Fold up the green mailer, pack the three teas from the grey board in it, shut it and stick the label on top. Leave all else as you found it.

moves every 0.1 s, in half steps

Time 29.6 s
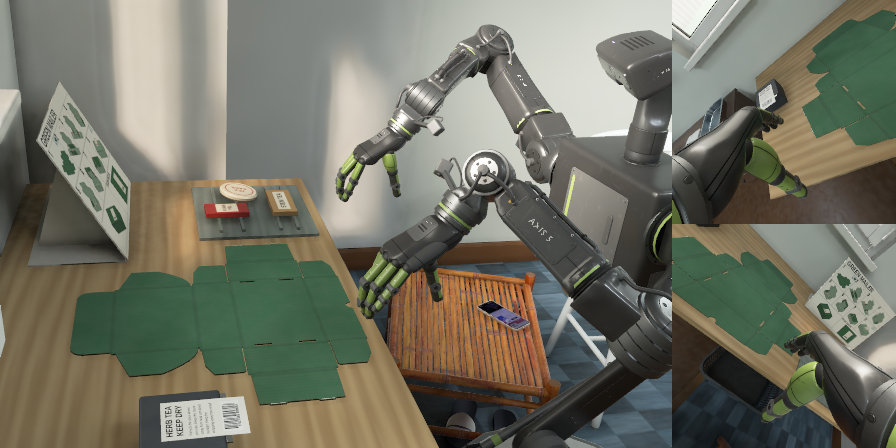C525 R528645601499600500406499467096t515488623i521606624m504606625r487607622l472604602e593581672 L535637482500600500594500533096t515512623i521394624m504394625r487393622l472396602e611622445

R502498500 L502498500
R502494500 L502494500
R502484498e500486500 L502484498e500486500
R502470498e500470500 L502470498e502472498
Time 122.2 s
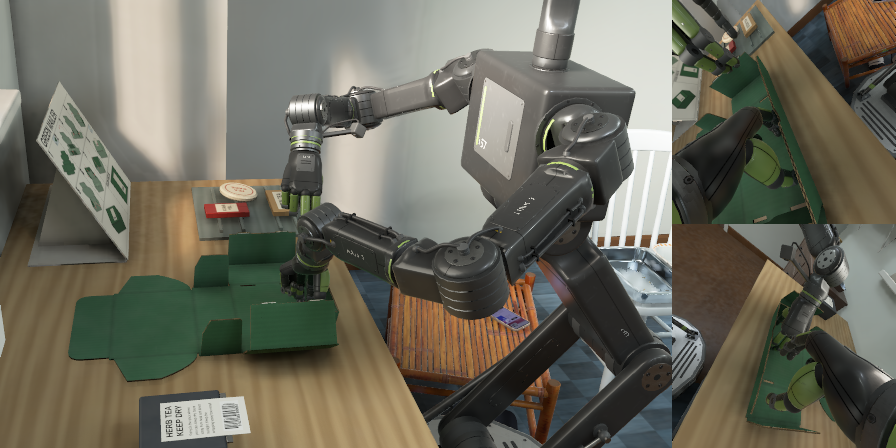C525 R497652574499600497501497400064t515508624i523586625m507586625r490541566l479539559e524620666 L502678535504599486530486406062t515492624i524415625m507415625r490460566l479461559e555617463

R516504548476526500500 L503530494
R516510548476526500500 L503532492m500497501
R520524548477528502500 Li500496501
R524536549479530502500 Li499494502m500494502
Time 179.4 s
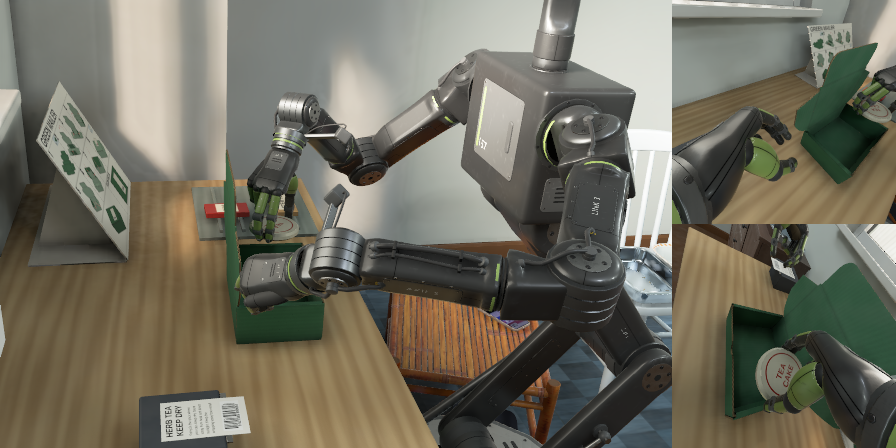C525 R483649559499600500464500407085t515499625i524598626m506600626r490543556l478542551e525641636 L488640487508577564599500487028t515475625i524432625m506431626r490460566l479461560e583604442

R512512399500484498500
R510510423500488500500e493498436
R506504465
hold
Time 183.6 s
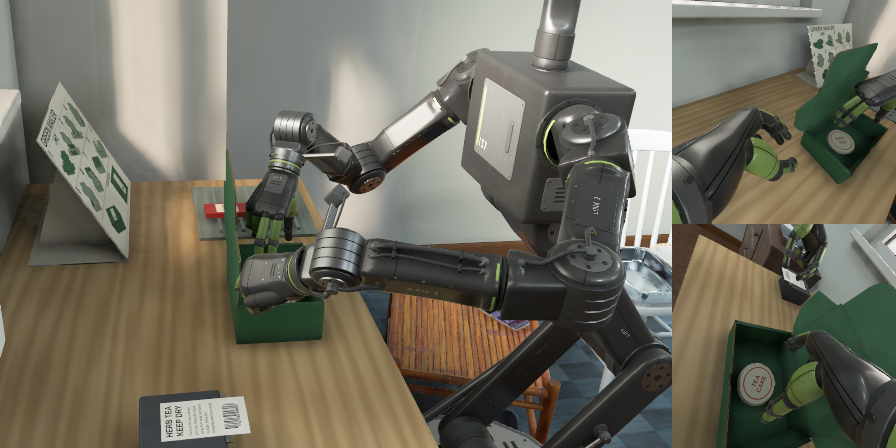C525 R484653546499600500470500405096t515488623i523606624m507606626r490541565l479539559e524641624 L488640487508576564599500487028t515475625i524432625m506431626r490460566l479461560e583604442

Rr500499501
hold
R501496508500502500500t500506501i500493501m500494499
R498490544500510500500t500510501i500492501m500490499
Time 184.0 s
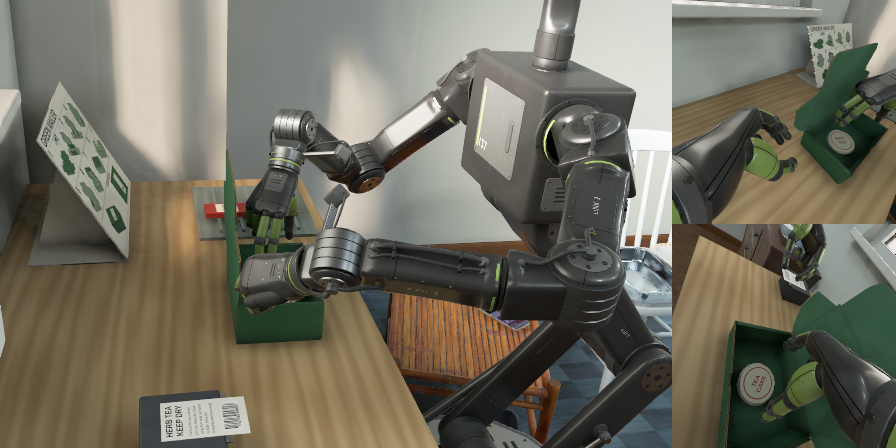C525 R484652546500600500470500405096t515489623i523604625m507605625r490540566l479539560e523641625 L488640487508576564599500487028t515475625i524432625m506431626r490460566l479461560e583604442

R493484582498518500500t500508501i500493501m500495500
R492482602498522500500t500503500i500498500e519508566
R492482604500522500500t500508502i500495501m500496501r500500499l500500499e521506565
R492486602502522500500t500501500i500499500m500496500r499500500l501500500
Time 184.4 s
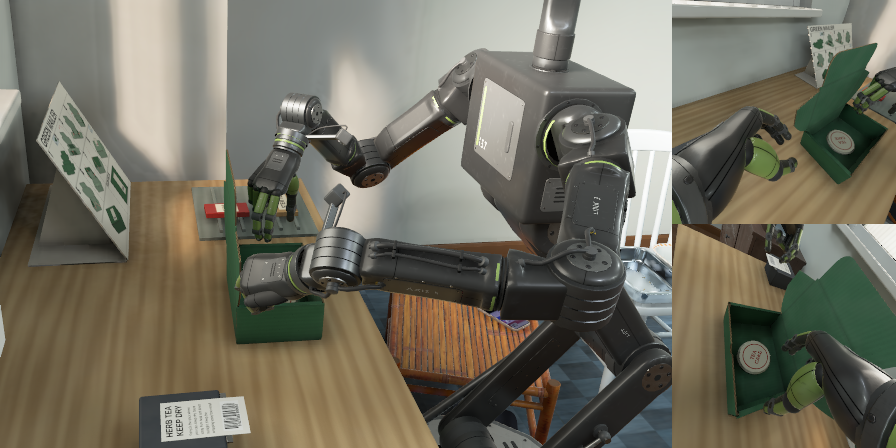C525 R482648566500600499456499410085t515498625i523596626m507599625r490540566l479539559e527643638 L488640487508577564599500487028t515475625i524432625m506431626r490460566l479461560e583604442

R492488600502524498500t500507501i500498500r500500499l500500499
R492490600500524498500t501512500i500495500m500495500r500500497l500501498
R492492600500524500500t500497500i500501500m500501500r500500501l500500501
R494494603500526500500t500493499m500501500
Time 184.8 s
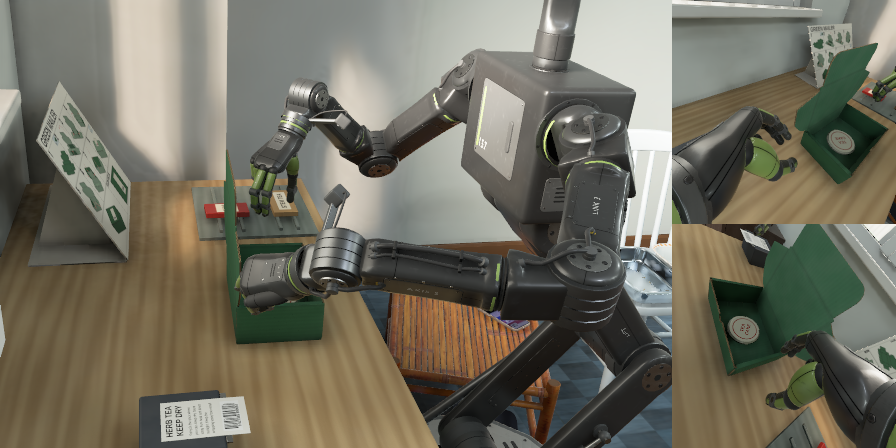C525 R480646587500600500440500420071t515507626i523592626m506593625r490540564l478539558e534642654 L488640487508576564599500487028t515475625i524432625m506431626r490460566l479461560e583604442

R496494603500526498500r500500502
R496496603500526498500e543494556
R494500603502528500500e546494551
R496504601502528500500e548492547
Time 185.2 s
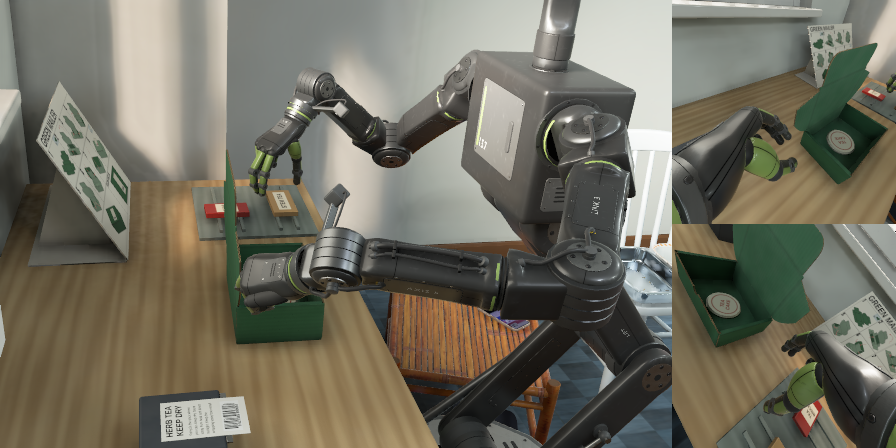C525 R479646609500600499425500433083t515498624i523596626m507596625r490540566l479539560e544640667 L488640487508577564599500487028t515475625i524432625m506431626r490460566l479461560e583604442

R496504603500528500500e551492546
R498508603500530500500e552494540
R498512601502530498500e549496531
R498516599502530498500e548498525
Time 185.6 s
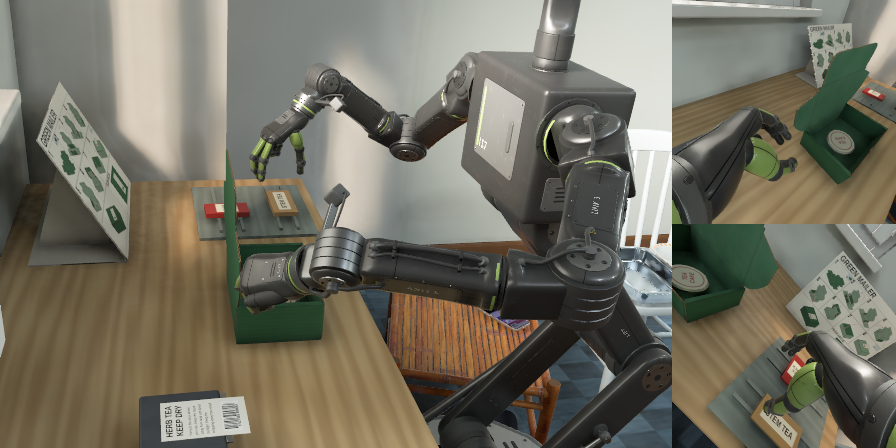C525 R478648632500600499413500451083t515498624i523596626m507596625r490540566l479539560e555639675 L488640487508577564599500487028t515475625i524432625m506431626r490460566l479461560e583604442

R498520599502530500500e547502519
R501524598502532500500e545506512
R502522592500530500500
R502514555500518500500
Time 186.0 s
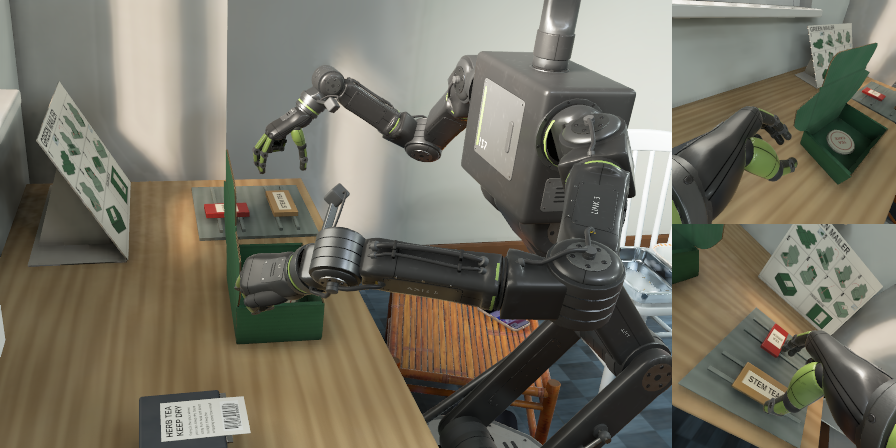C525 R478653653500600499404500473083t515498624i523596626m507596625r490540566l479539560e565640678 L488640487508577564599500487028t515475625i524432625m506431626r490460566l479461560e583605442

R501504518
hold
R502496498502500500500
R502502498
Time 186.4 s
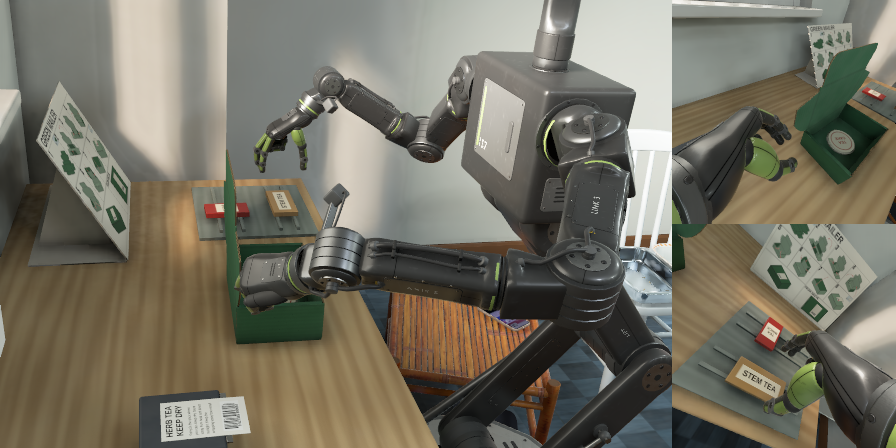C525 R478653655500600500403500475083t515498624i523596626m507596625r490540566l479539560e566640678 L488640487508577564599500487028t515475625i524432625m506431626r490460566l479461560e583605442

R504532501
R505564505
R505572505
R504562503
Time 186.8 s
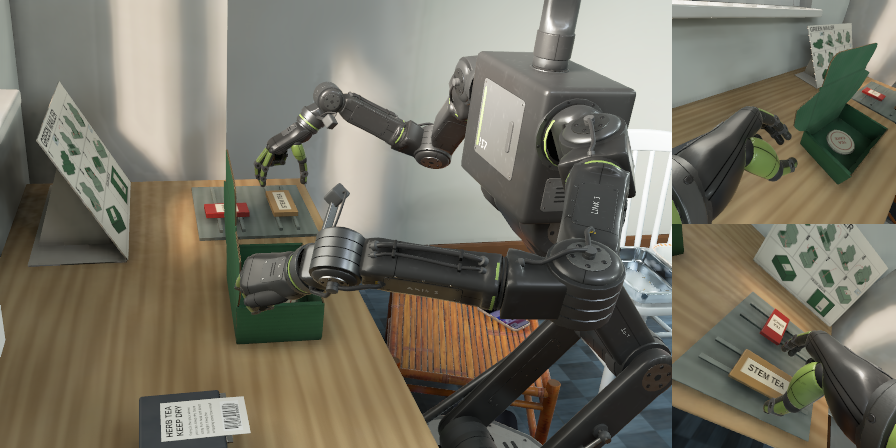C525 R478665656500600500403500475083t515498624i523596626m507596625r490540566l479539560e570644676 L488640487508577564599500487028t515475625i524432625m506431626r490460566l479461560e583605442

R502550500
R502540498
R502532498
R502524500
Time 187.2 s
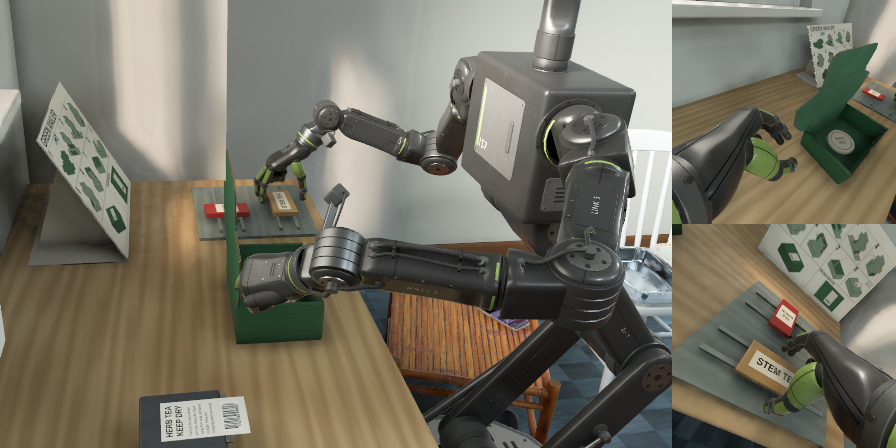C525 R478674656500600500403500475083t515498624i523596626m507596625r490540566l479539560e573646673 L488640487508577564599500487028t515475625i524432625m506431626r490460566l479461560e583605442

R502512500
hold
R502498500
hold
Rt500506500i500496500m500494500
Rt500512500i500490500m500488500
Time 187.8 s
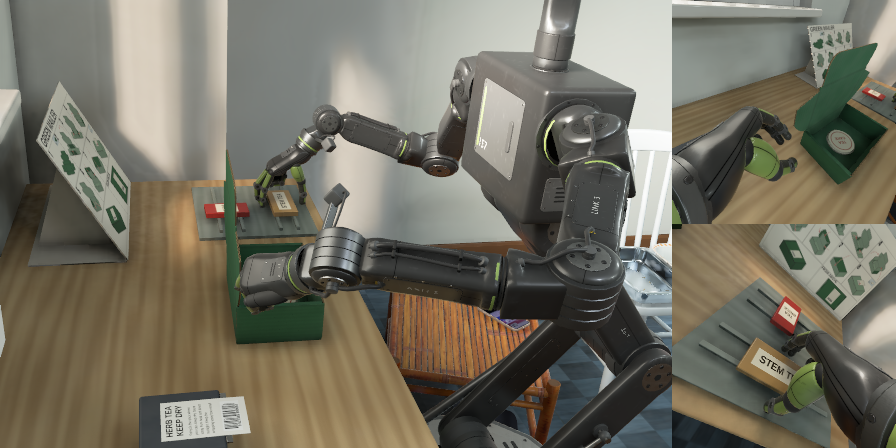C525 R479676656500600500403500475081t515499624i523595626m507595625r490540566l479539560e574647673 L488640487508577564599500487028t515475625i524432625m506431626r490460566l479461560e583605442

Rt500511500i500490500m500488500
Rt500511500i500490500m500488500
Rt500510500i500490500m500489500
Rt500510500i500490500m500495500
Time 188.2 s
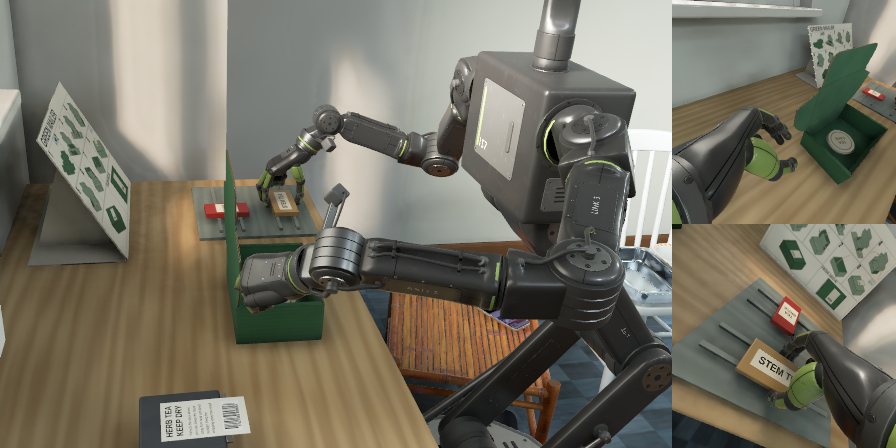C525 R479676656500600500403500475055t515511625i523582626m507581626r490540566l479539560e574647673 L488640487508577564599500487028t515475625i524432625m506431626r490460566l479461560e583605442

Rt500506500i500499500m500497499l500500499
Rt502525496i499493499m499489497r500500497l500500498
Rt503541489i499484497m499481494l501500497
Rt504544486i499480496m499478493r500500497
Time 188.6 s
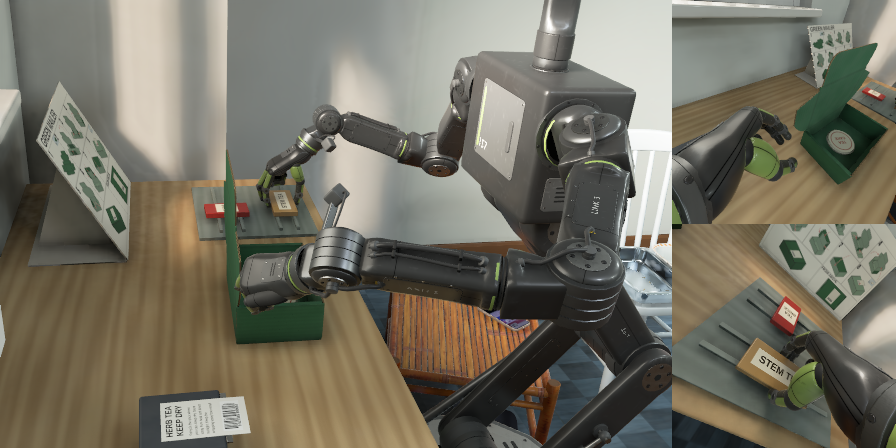C525 R478676656500600500403500475051t515514624i523581626m506580625r490540564l479539558e574647673 L488640487508577564599500487028t515475625i524432625m506431626r490460566l479461560e583605442

Rt504545485i498476495m499474492r500500497l501501497
Ri498476495m499473492r500500497
Rr500500497l501500498
Rt503543485i499478495m500475492r500500497l500500498
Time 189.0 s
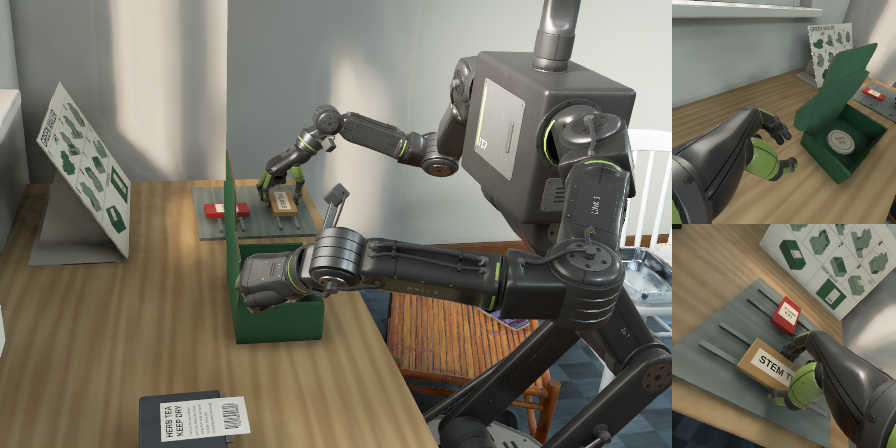C525 R478676656500600500403500475050t516514625i523580625m505579625r490540560l479539555e574647673 L488640487508577564599500487028t515475625i524432625m506431626r490460566l479461560e583605442

Rt502540488i499480496m500478493l500500498
R502494500t501534490i499483497m500481494r500501497l500500498
R502468500t501532492i499485498m500482495l500501498
R502442498t501530493i499486498m500483495
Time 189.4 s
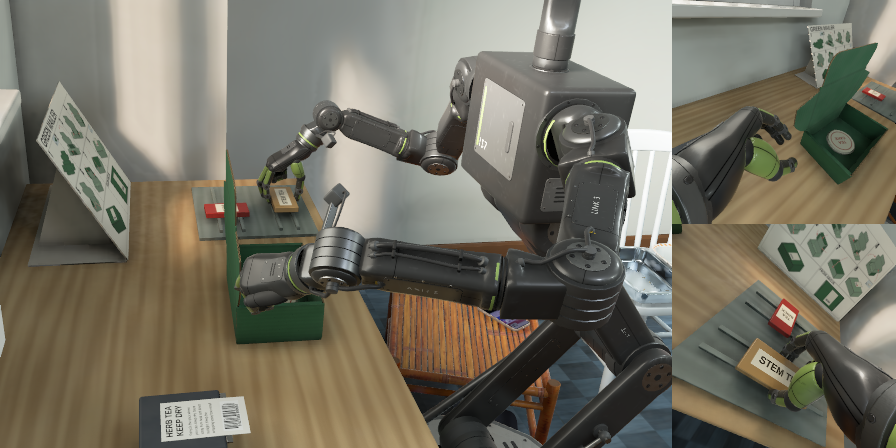C525 R478672656500600500403500475051t515513624i523580625m506579625r490541557l479540552e573646673 L488640487508577564599500487028t515475625i524432625m506431626r490460566l479461560e583605442

R501430484r499501499
R502432466m500483496l500501499
R503436440
R503438415500502500500t501534492i499485498m500481495r500502499l500501499e448500485
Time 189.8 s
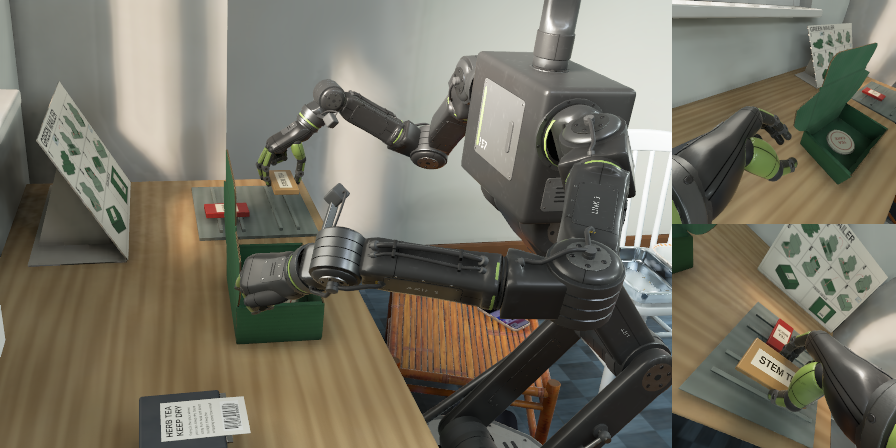C525 R479658646500600500403500476051t515513624i523580625m506579626r490541556l478541551e567643675 L488640487508577564599500487028t515475625i524432625m506431626r490460566l479461560e583605442

R503446401t502536490i499483497m500480494
R502452397t502537490
R505460395
R505464393
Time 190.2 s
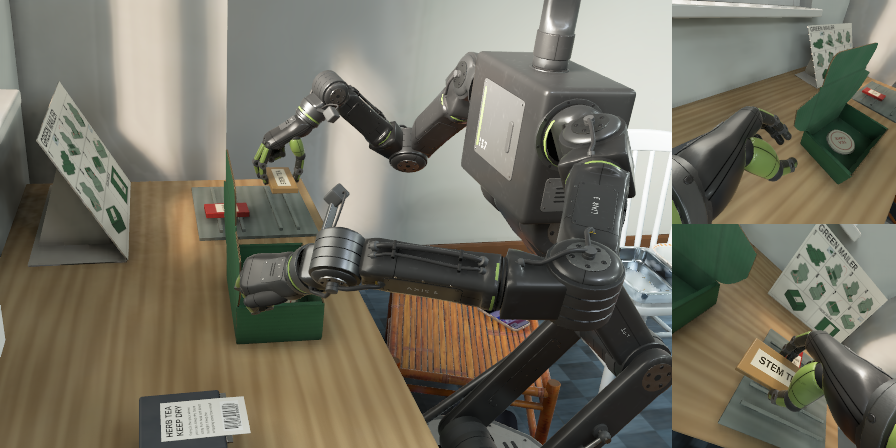C525 R479649623500600500403500476051t515514624i524579625m507579626r490543556l478542551e553644669 L488640487508577564599500487028t515475625i524432625m506431626r490460566l479461560e583604442

R505474391
R506482389
R508490390
R508494390
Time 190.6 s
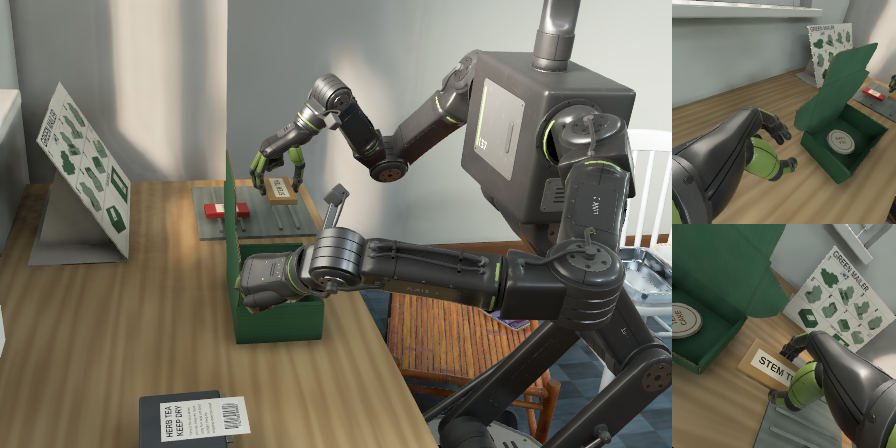C525 R480646599500600500403500477051t515514624i524579625m507579626r490543556l478542551e540646655 L488640487508577564599500487028t515475625i524432625m506431626r490460566l479461560e583604442

R510498390500502500500
R510500390
R510502390t503536491
R512504390
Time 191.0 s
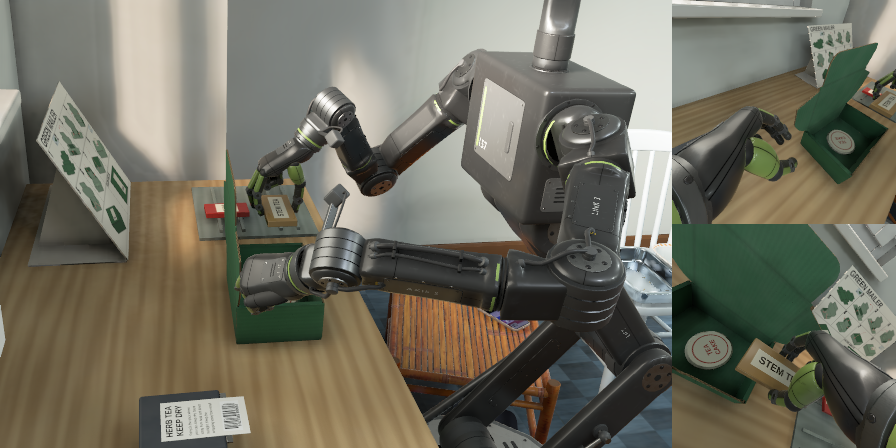C525 R481647575500600500403500478051t515514624i524579625m507579626r490543556l478542551e531647635 L488640487508577564599500487028t515475625i524432625m506431626r490460566l479461560e583604442

R511506392
R511510392e476482431
R513514393e464466449
R511516402e463462459
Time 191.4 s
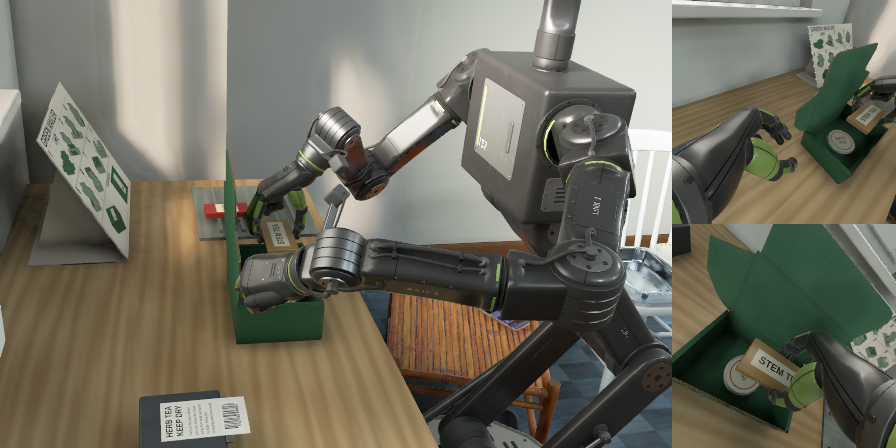C525 R483649553500600501403500478051t515514624i524579625m507579626r490543556l478542551e525643620 L488640486508577564599500487028t515475625i524432625m506431626r490460566l479461560e583604442

R508512443e476474473
hold
R502498502
hold
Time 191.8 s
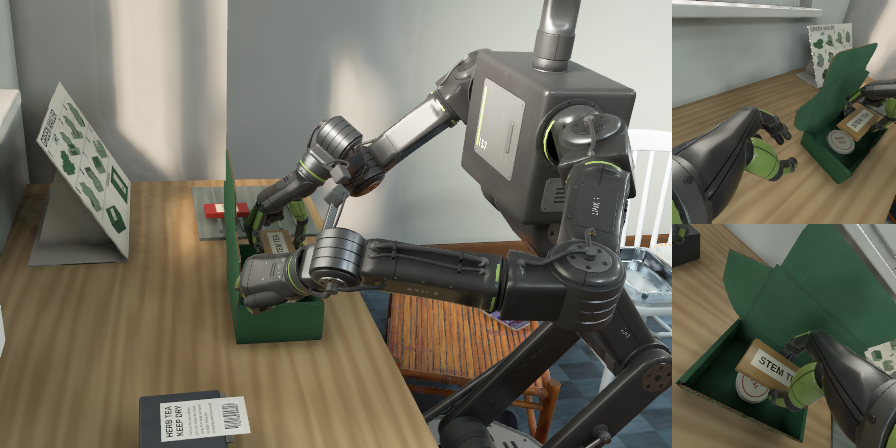C525 R484651546500600500403500478051t515514624i524579625m507579626r490543556l478542551e522640617 L488640487508577564599500487028t515475625i524432625m506431626r490460566l479461560e583604442

R500502502
R497526495e494496511
R494554491e497498516
R495574495e511514516
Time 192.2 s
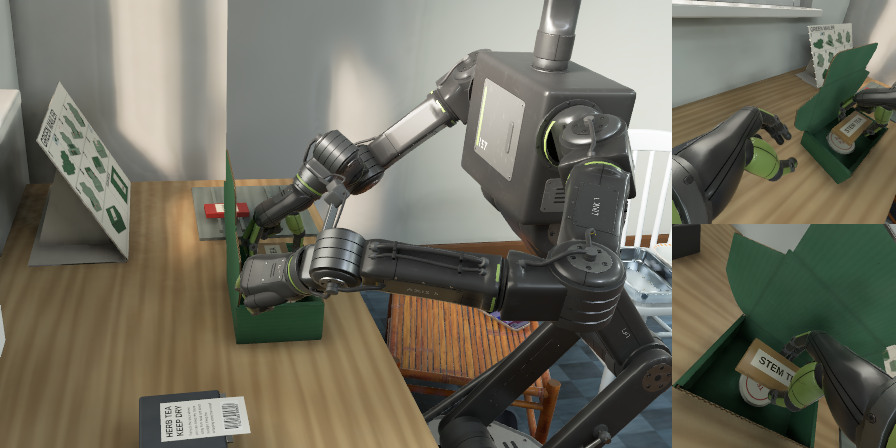C525 R483659544500600500403500478051t515514624i524579625m507579626r490543556l478542551e522640619 L488640486508576564599500487028t515475625i524432625m506431626r490460566l479461560e583604442

R500580500t504535491i499484498e524524514
R502570502e522524512
R502554502e517518509
R502538502e511512504
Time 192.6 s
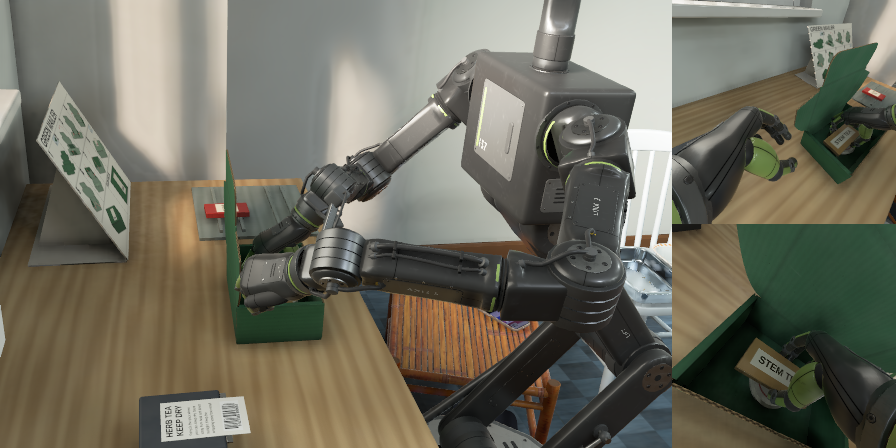C525 R483673544500600500403500477051t516513624i524580626m507579626r490543556l478542551e526644621 L488640487508577564599500487028t515475625i524432625m506431626r490460566l479461560e583605442

R502522502e508506501
R502510502
hold
R502498502500502500500
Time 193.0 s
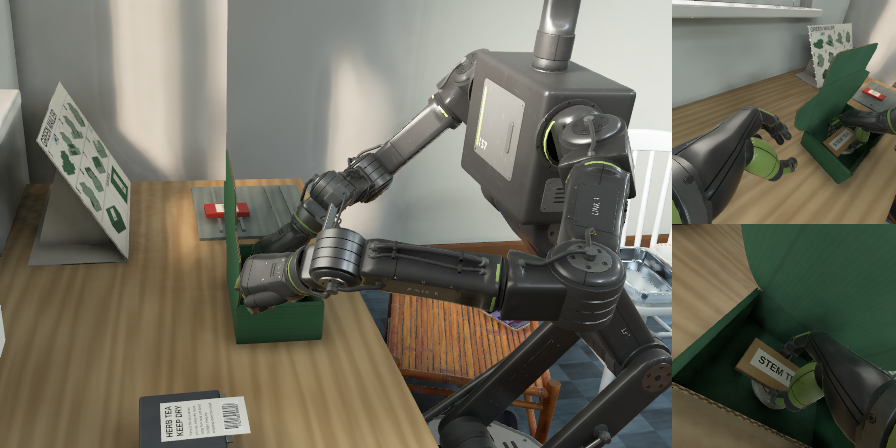C525 R483676544500600500403500478051t516513624i524580626m507579626r490543556l478542551e528645622 L488640486508577564599500487028t515475625i524432625m506431626r490460566l479461560e583604442

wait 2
R502496502t502527495i499488498m499485496
Rt500509499i499496500m500495499
R502494502t500499500i500501500m500501500
R500494502t500497500i500503500m500503500
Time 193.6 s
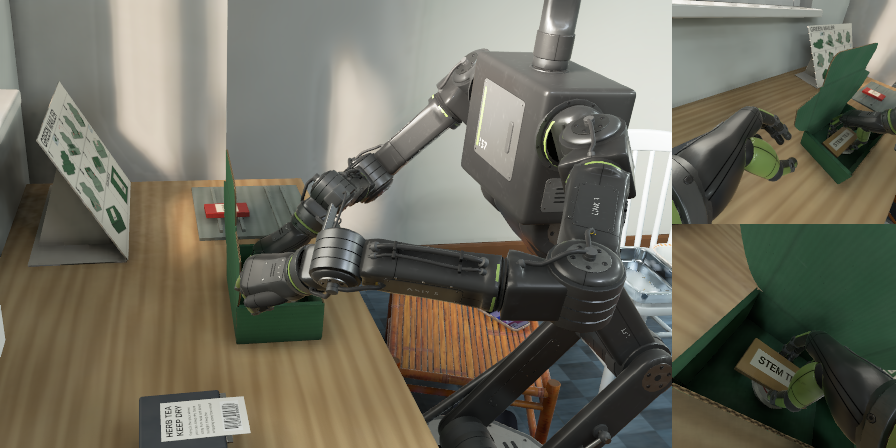C525 R483676544500600500402500478053t516512625i524580626m507580626r490543556l478542551e528645622 L488640487508576564599500487028t515475625i524432625m506431626r490460566l479461560e583604442

R500494502t500496500i500505500m500505500
R502492502t500489499i500513499m500512499r500498504l500498504
R502476500t499491500i500509500m499509500r500499504l500499503
R502458502t499496500i500504500m499505500r500498507l501498506
